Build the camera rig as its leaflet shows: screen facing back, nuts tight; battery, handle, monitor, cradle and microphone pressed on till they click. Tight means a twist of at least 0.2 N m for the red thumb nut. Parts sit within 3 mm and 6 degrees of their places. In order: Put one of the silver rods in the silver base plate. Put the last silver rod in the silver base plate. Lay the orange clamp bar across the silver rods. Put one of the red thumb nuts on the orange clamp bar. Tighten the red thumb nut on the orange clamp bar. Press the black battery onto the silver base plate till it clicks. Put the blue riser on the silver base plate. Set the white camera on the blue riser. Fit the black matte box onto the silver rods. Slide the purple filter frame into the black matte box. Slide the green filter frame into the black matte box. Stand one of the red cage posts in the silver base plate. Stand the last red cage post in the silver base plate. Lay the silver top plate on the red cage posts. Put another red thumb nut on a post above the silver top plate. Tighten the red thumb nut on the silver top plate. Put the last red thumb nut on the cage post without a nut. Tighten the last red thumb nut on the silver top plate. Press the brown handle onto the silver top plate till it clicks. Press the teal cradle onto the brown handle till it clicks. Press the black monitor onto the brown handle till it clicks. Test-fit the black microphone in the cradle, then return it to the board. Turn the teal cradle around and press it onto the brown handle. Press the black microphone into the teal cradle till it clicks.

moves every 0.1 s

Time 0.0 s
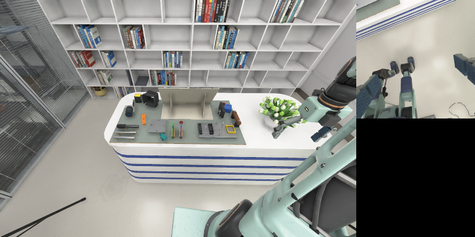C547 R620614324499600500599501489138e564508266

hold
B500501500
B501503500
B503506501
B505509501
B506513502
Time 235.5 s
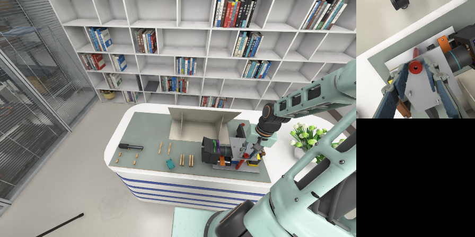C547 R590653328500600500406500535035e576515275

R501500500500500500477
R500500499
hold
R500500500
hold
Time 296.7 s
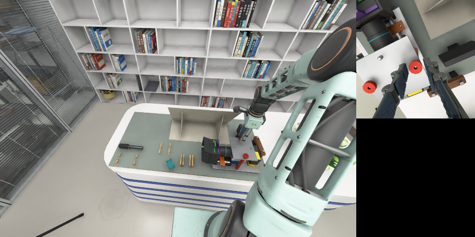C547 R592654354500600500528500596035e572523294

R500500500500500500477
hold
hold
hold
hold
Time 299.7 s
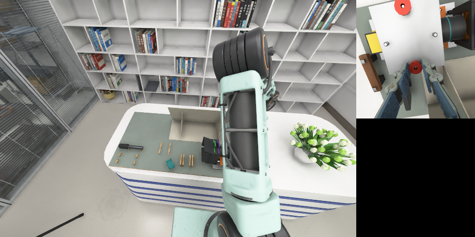C547 R593654355499600501401499513026e535532313

R499500500500517500500
R499500500499504500500
hold
hold
R499500500500499500515
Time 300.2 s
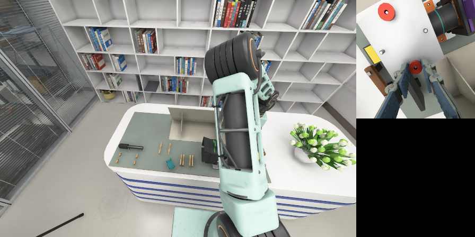C547 R593654355499600500404499529026e533534315

R499500500500499500509
hold
R501500499
hold
R501500500500486500500
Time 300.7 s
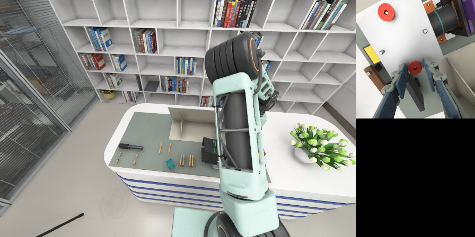C547 R592654355499600500403499526035e533533314

R501500500500465500500
R500500500500452500500
R500500500500449500500
R500500500500449500500
R500500500500448500500
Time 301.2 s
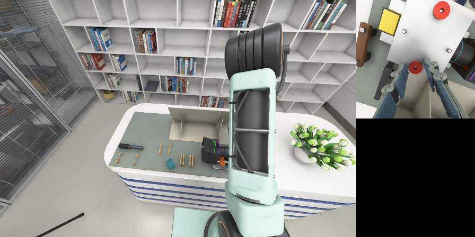C547 R593654355500600500420500440035e540529310

R500500500500449500500
R500500500500448500500
R500500500500449501500
R500500500500449501500
R500500500500448500500
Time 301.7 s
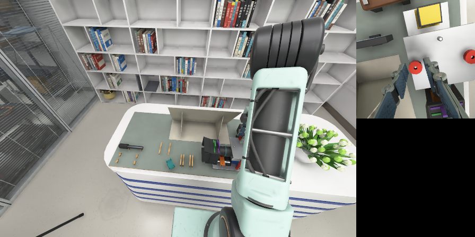C547 R593654355499600500505500400035e549525306

R500499500500448500500
R500499500500448500500
R500500500500448500500
R500500500500449500500
R500500500500449500500
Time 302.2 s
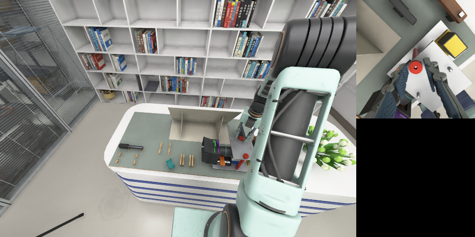C547 R593654355500600500586500449035e557523302

R500500500500449500500
R500500499499448500500
R500500499499448500500
R500500500500449500500
R500500500500449501500
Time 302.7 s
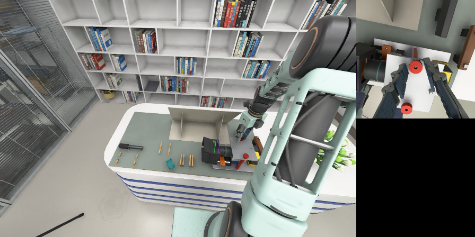C547 R592654354500600500590500543035e565523298

R500500500500449500500
R500501501500448500500
R500500500500448500500
R500500500500462500500
R500500500500484500500
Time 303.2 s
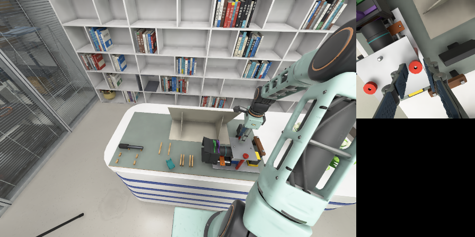C546 R592654355500600500529500596035e572523294

hold
R500500500500500500477
hold
hold
hold
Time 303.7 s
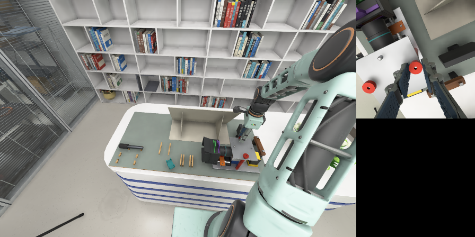C547 R592654355500600500528500596026e573523294

R500500500500501500500
R500500500500515500500
R500500500500536500500
R500500500500549500500
R500500499500553500500
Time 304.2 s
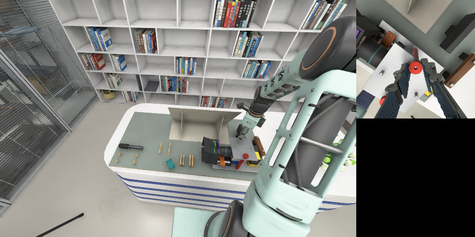C547 R592654355500600500575500566026e569523296

R500500499500553500500
R500500499500552500500
R500500499500552500500
R500500499500553500500
R500500499500554500500
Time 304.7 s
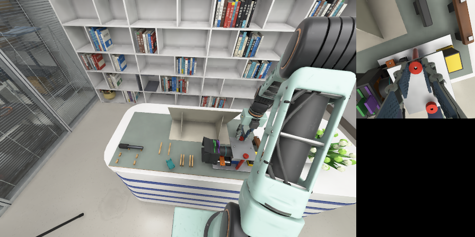C547 R593654355500600500596500472026e561523300

R500500499500552500500
R499500499500553500500e482503509
R499500499500553500500
R499500499500553500500
R499500499500553500500
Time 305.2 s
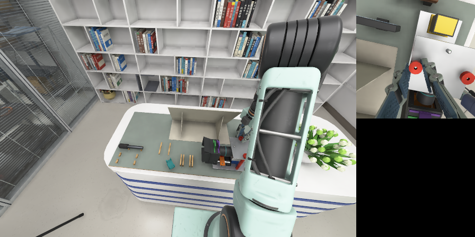C547 R593654355500600500527500404026e552524304

R499500499500553500500
R499500500500553500500
R499500500500554500500
R499500500500553500500
R499500500500550500500
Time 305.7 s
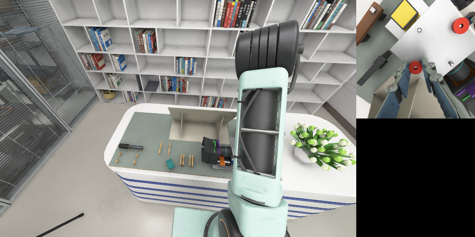C547 R593654355499600500433500426026e544527308

R499500500500549500500
R499500500500546500500
R499500500500546500500
R499500500500547500500
R499500499500546500500
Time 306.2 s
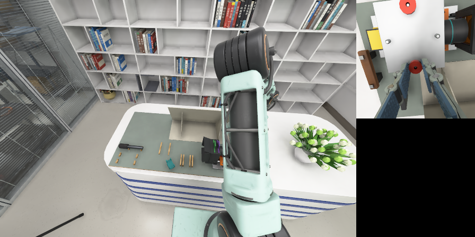C547 R593654355499600501400499505025e536531312

R499500499500534500500
R499500500500515500500
hold
hold
R499500500500510500500
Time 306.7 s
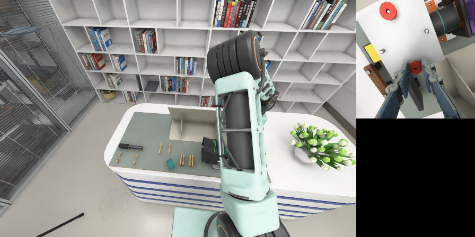C547 R593654355500600501404499528024e534533314

R499500500500518500500
R499500500500513500500
R499500500500506500500
hold
hold
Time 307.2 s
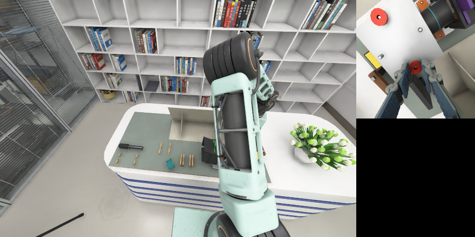C547 R593654355500600501409500542024e532534314

R499500500500501500514
R499500500500501500512
R500500500
hold
R501495499
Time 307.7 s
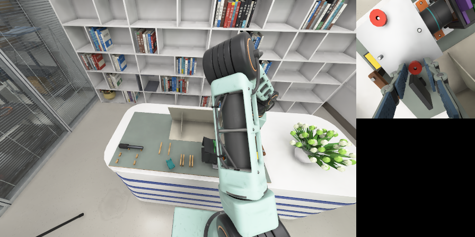C547 R592653355500600501410500543036e532534314

R501487499500499500500
R502484499500491500500
R503489500500479500500
R506494501500470500503
R510497501500467500500
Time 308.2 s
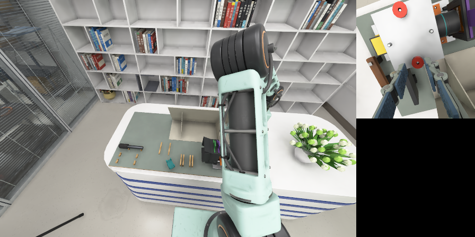C547 R595648355500600501400500510039e535530311

R514497502500466500500
R518497503500466500500
R522498504499467500500
R526498505500467500500
R529499505500467500500
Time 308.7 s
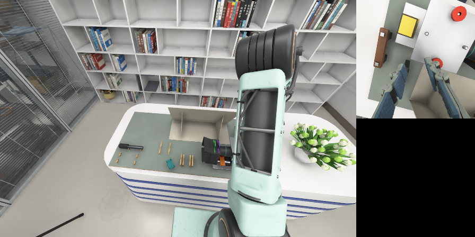C547 R606646357499600500415500448039e546529311

R530500505500468500503e523508504
R527501505500468500500
R522501504500467500500
R519502503501467499500
R517504503501466500500
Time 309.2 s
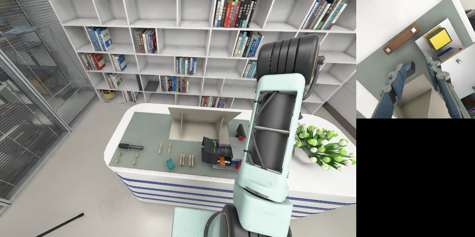C546 R619647359500600500462500408042e559533312

R516505503500466500500
R516506503500466500503
R514508503500466500500
R512509502500466500500
R511510502501466499500
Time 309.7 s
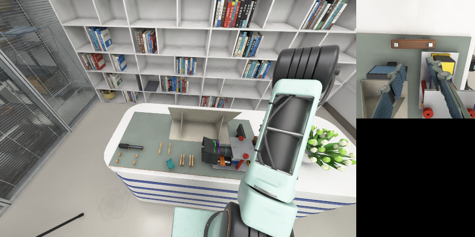C547 R627651360499600500525500403045e569536311

R511512502501466499500
R509514502500466500500
R508515501500467500500
R507516501500466500503
R506516501500466500500
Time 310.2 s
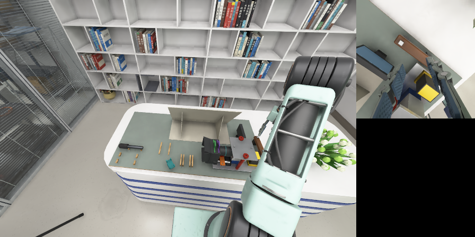C546 R631659361500600500579500438048e578541311

R504518501500467500503
R503520501500466500500
R502519501500469500500
R501516500500475500500
R500511500501483500500
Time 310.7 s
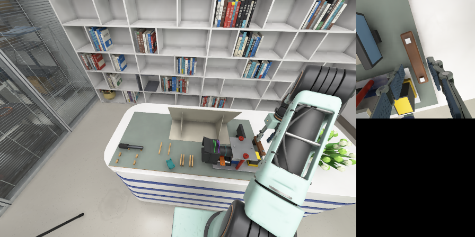C547 R633669361500600499599500489049e585546310

hold
R500501499500499500500
R500500500
hold
R500504500
R500512500
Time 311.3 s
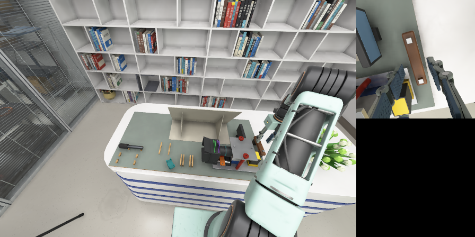C546 R633670361500600500600500492049e586547310

R500519500
R500523500
R500523500
R500520500
R500514500
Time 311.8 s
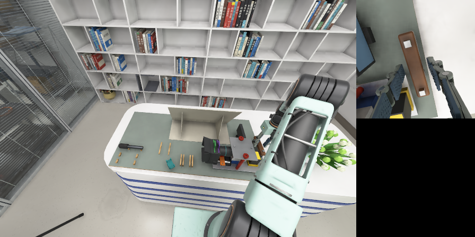C547 R633681361499600499600501492049e588554313

R500506500
hold
hold
R500499500500499500466
R500500500
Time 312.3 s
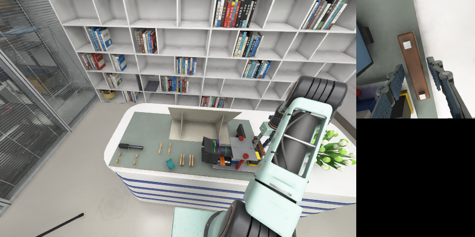C547 R633683361500600500600500493047e589554313

hold
hold
hold
hold
hold
hold
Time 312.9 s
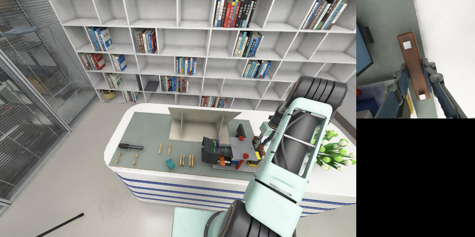C547 R633683361500600500600500493027e589554313

R500490500500499500500
R500479500500496500500
R500465500500488500500
R500454500500482500500
R499447499500479500500
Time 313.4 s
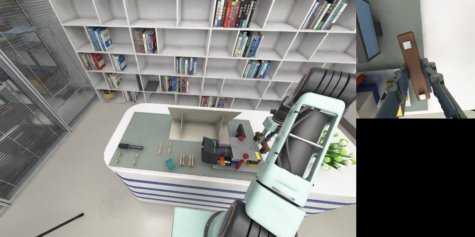C547 R632669361500600500600500509027e587546308

R497446498500478500500
R493446496499476500500
R487449494499474500500
R479454490500470500500
R471460486500468501500
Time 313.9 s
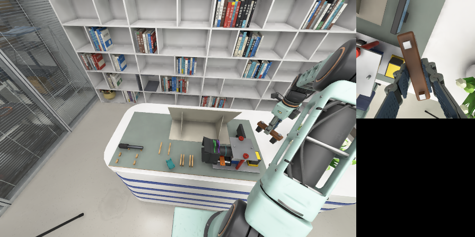C547 R626641358501600501583499555027e580528296

R463471482499468501500
R456483479499468500500
R452494477499473500500
R452501476499478501500
R456508479499478501500
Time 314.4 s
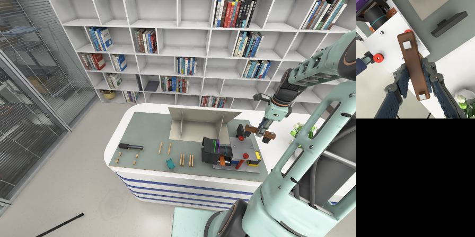C546 R603633347501600500543499590027e569515282

R461513482500476501500
R474515488500479501500
R489513494500484500500
R497509498500491500500
hold
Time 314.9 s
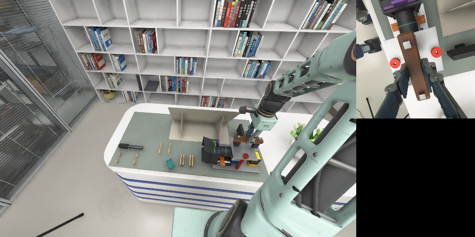C547 R591640341500600501511499599027e566513279

hold
hold
hold
R500502500
R499504500499500500500
R499505500
